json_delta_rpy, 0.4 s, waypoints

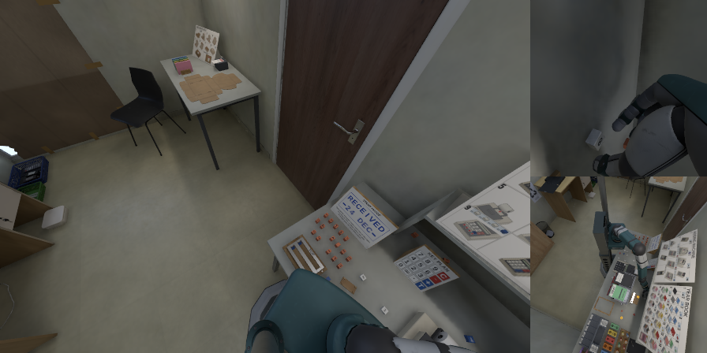R 367 -583 36, -24 -70 -67, 97 -20 -14, 21, tips 15 22 125, 15 72 126, 6 44 74. Base. Camera -2 217 851, 46 37 -81, 62 -79 0

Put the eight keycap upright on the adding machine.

{"arm": {"position": {"x": -0.4, "y": -14.3, "z": -20.3}, "rotation": {"roll": -0.3, "pitch": -0.3, "yaw": -0.6}, "thumb": {"thumb_x": -0.1, "thumb_y": 0.1, "thumb_z": 0.0}, "index": {"index_x": -0.4, "index_y": -0.6, "index_z": -0.5}, "middle": {"middle_x": -0.1, "middle_y": 0.0, "middle_z": -0.4}}}
